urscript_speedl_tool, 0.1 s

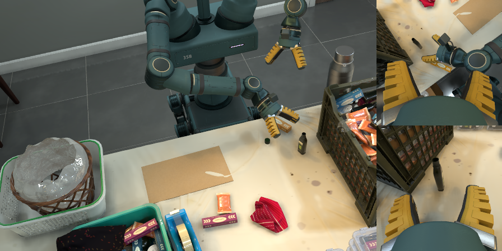R 225 1089 1001, 58 44 -69, -76 0 -65, 73. L 227 897 1113, -23 81 -54, -85 11 52, 80. Camera 1164, -8 72 69, 99 12 0

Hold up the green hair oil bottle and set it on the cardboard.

speedl(in_tool([0.000, -0.001, 0.022, 0.00, 0.00, 0.00]), a=5) # right
rq_move(56) # right
speedl(in_tool([0.000, 0.000, 0.000, 0.00, 0.00, 0.00]), a=5) # left
rq_move(21) # left
